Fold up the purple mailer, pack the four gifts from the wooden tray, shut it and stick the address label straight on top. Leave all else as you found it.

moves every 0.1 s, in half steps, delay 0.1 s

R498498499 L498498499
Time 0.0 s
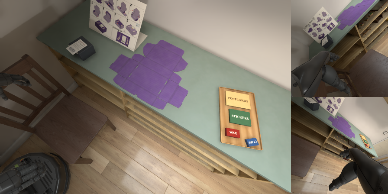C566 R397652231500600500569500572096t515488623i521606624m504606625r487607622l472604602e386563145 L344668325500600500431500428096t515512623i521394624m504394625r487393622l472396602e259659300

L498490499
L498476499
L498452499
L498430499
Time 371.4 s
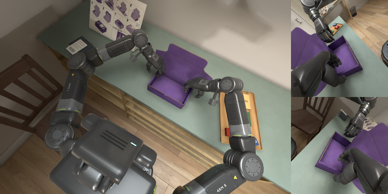C566 R571674330500600500423500564052t515513625i521581625m504581625r487581622l473583609e595641242 L518672361500600500410500543039t515480624i521426626m504427625r488426621l473423609e429642347

R509464459500538500500t500483500i500515500m500517500r500517500l500514496 L438456468501466498500
R509462459500540500500t500483499i500514500m500517500r501513500l500513494e520474443 L433456466500464500500
R512462458500542500500t500484495i500517496m500517497r501516497l500511494 L424462468499466502500
R512462458500542500500t500486494i500514494m500514495r500515495l499512492 L416472468500470500500e407486476
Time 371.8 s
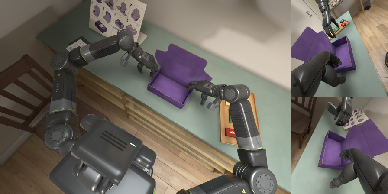C566 R573667322500600500443500582096t515490624i521602625m504604626r488602622l473600604e599637231 L506664355500600501402500520039t515480624i521426626m504427625r488426621l473423609e413639345

R512464458500540500500l499511493 L407484468500476500500e401492468
R512466458498540499500 L399492467498482499500e401498460
R517472455498542499500i500502499 L395496468498484501500e400502451
R520478450500542500500 L393496468498484501500
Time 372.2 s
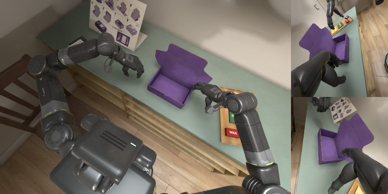C566 R576660314501600500468501595096t515480620i521613620m504615621r487615617l472611597e602633220 L487662349501600501400501504039t515480624i521426626m504427625r488426621l473423609e393637339

R525484449500540500500t500500499 L393498466499486502500
R529486448500540500500 L395498466500486500500
R529490448500540500500 L400498470500486500500
R527488447500542500500 L410498473499488502500
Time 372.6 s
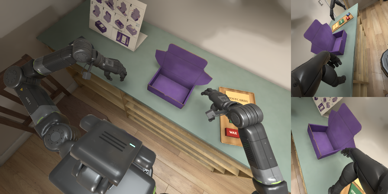C566 R581657304501600500497500600096t515480619i521614619m504615621r487615617l472612597e603631209 L465662342501600501400501493039t515480624i521426626m504427625r488426621l473423609e373639325

R527488447498542499500 L429498478499490502500
R529488448498542499500 L452498485
R529488448500540500500 L477498492498498501500
R529488448500540500500
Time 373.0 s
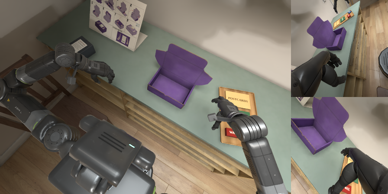C566 R587655293501600499526500596096t515480619i521614619m504615621r487615617l472612597e603630199 L453661338500600501401501487039t515480624i521426626m504427625r488426621l473423609e361640312

R529488448500540500500e496492462 L500498500500498500500
R529488448500540500500 L500498500
R527488449500540500500
R523490455498536499500
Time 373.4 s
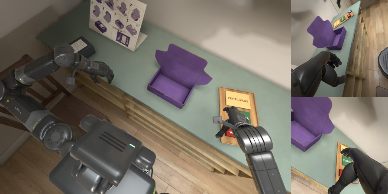C566 R593653283500600500552500585096t515480619i521614619m504615621r487615617l472612597e602630191 L452661338500600500401500486039t515480624i521426626m504427625r488426621l473423609e360640311

R518492466498528499500
R513494475500520500500
hold
hold
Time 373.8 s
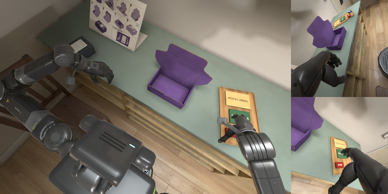C566 R596652277500600500567500574096t515480619i521614619m504615621r487615617l472612597e601630187 L452662338500600500401500486039t515480624i521426626m504427625r488426621l473423609e360640311

R500498500
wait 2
B502497502
B509487506
B520474513
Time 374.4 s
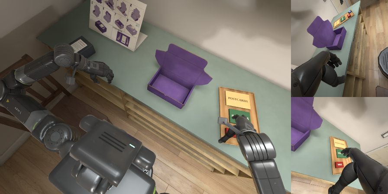C566 R597652277500600500567500574096t515480619i521614619m504615621r487615617l472612597e601630187 L452661338500600500401500486039t515480624i521426626m504427625r488426621l473423609e360640311

R511504499499500502500 B529463518
B533457521
B533457521
B529462520
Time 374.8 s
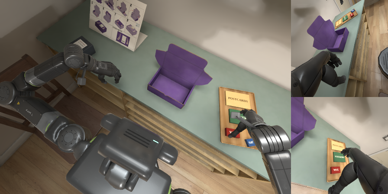C566 R611652284500600499564501577096t515480619i521614619m504615621r487615617l472612597e619631194 L464661339500600500402500482039t515480624i521426626m504427625r488426621l473423609e373640308

R492494500 B520473514
B510486507
hold
hold
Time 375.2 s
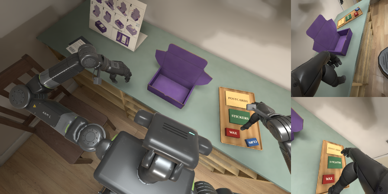C566 R624652291499600499560501580096t515480619i521614619m504615621r487615617l472612597e635630202 L475661340500600500403500478039t515480624i521426626m504427625r488426621l473423609e384640304

hold
hold
hold
hold
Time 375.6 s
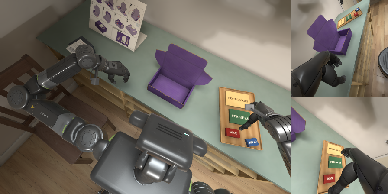C566 R622651291500600499560500580096t515480619i521614619m504615621r487615617l472612597e635630202 L473661340500600500403500478039t515480624i521426626m504427625r488426621l473423609e384640305

hold
hold
R507504510500496500500t500504503i500496503m500495503r500495503l500494504
R518514524500492500500i500495503r500494503
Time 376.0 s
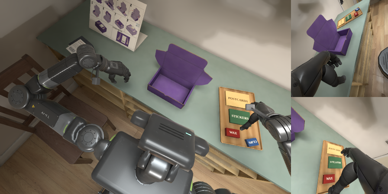C566 R623652291500600499560500580096t515480619i521614619m504615621r487615617l472612597e635630202 L474661340500600500403500478039t515480624i521426626m504427625r488426621l473423609e384640305

R534526543500486500500t500506503i500494503m500494503l500496503
R546534559500480500500t500510503i500493503m500496501l500499501
R557540572500476500500t500502501i500498501m500498501r500499501
R561544579502474501500
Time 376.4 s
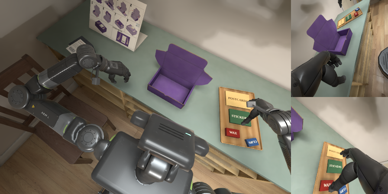C566 R629656299500600499553501585096t515487622i521607623m504608624r487609620l472607601e636632206 L474661340500600500403500478039t515480624i521426626m504427625r488426621l473423609e384640305

R561546579502474499500e502510551
R561546579502474499500e501510556
R561546579502474499500e498508566
R559546577502474499500
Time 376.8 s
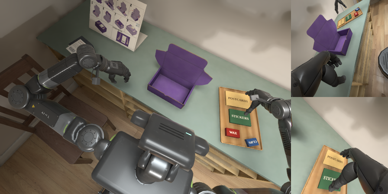C566 R641666315500600499536501593096t515486622i521607623m504608625r487609621l472606601e636634216 L474661340500600500403500478039t515480624i521426626m504427625r488426621l473423609e384640305

R552546567502478499500
R543550556502482499500
R527544537502488499500
R515532519
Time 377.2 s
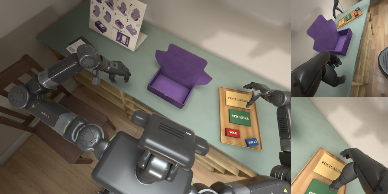C566 R652676329500600499521501598096t515486622i521607623m504607625r487609621l472606601e635637229 L474662340500600500403500478039t515480624i521426626m504427625r488426621l473423609e384640305

R505514505502498501500
hold
hold
R501498498
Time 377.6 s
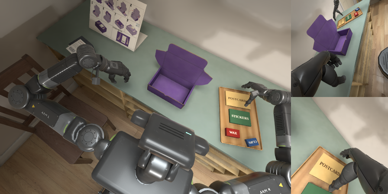C566 R654680332500600500518500598096t515486622i521607623m504607625r487609621l472606601e634640232 L474661340500600500403500478039t515480624i521426626m504427625r488426621l473423609e384640305

hold
R501504498i500501499m500501499r500501499
R499514498
R499532498i500501500
R500550500
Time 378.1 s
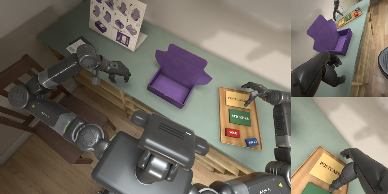C566 R654682332500600500518500598096t515486622i521607623m504608624r487609620l472606601e634640232 L474662340500600500403500478039t515480624i521426626m504427625r488426621l473423609e384640305

R500560500
R500556500e500516500
R499542498
R499526496501500498500
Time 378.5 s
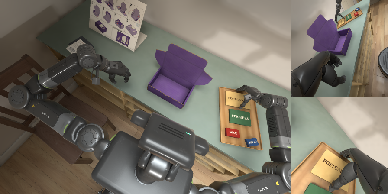C566 R654693332500600500518500598096t515486622i521608623m504608624r487610620l472606601e634644232 L474662340500600500403500478039t515480624i521426626m504427625r488426621l473423609e384640305

R499514496
R500506494
hold
R500500494t501500499
